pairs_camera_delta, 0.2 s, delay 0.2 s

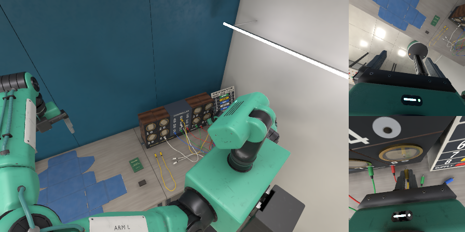R 298 65 1658, -24 31 92, 89 -32 34, 11. L -403 76 632, -1 71 70, 71 -49 50, 110. Base. Camera 1283, 1 -71 -70

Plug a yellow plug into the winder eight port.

R: position x=-9 y=-12 z=+13 rotation rx=+0.3 ry=-0.2 rz=-0.1 grip=-11 | L: position x=+0 y=+0 z=+0 | base forward=+0 left=+0 turn_left=+0.0
